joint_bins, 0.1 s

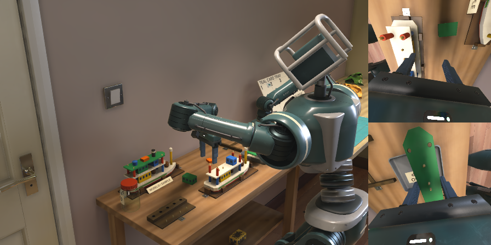R joints 110 51 -123 127 -90 69 -17, 357 -198 71, 1 -1 -100, -100 1 -1, 51. L joints 106 32 -111 107 100 -74 148, 426 110 110, 0 -1 -100, 98 -22 0, 69. Torso joints 350. Base. Camera -479 1213 817, 64 -68 -36, -73 -68 -2

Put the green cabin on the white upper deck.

128 128 128 128 128 128 128 95 125 132 126 121 127 130 132 159 128 128 128 128
